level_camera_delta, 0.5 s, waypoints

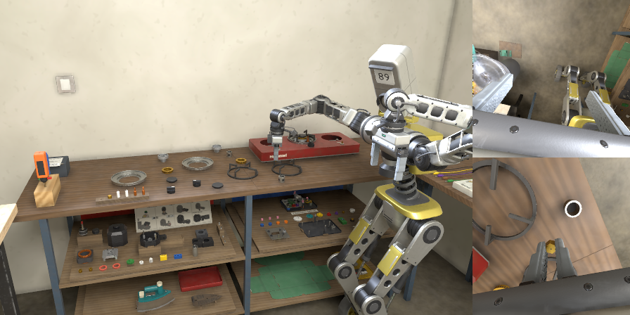R 198 680 1809, -1 100 1, -5 1 -100, 13. L 452 445 1091, 0 100 0, -25 0 97, 110. Base. Camera 789, 0 35 94, 100 -1 0

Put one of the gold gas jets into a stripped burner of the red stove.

R622480653500562499487 L500500500 B500500500
